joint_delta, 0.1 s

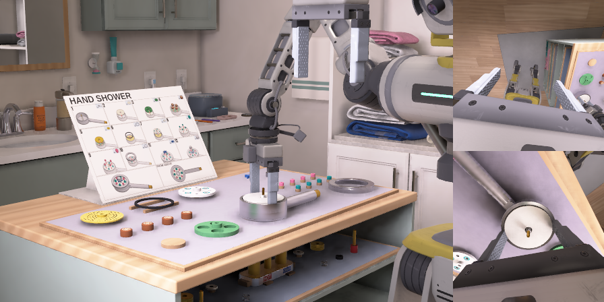R joints 17 136 -72 135 -77 30 13, 145 -461 63, 0 0 -100, 23 97 0, 93. L joints 138 16 -107 81 135 -97 61, 401 44 378, 0 0 -100, 0 -100 0, 110. Torso joints 471. Base. Camera 1066 803 442, -54 -83 -18, -84 54 0

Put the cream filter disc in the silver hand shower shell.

R500498499499500499499494 L500499500499500499500500
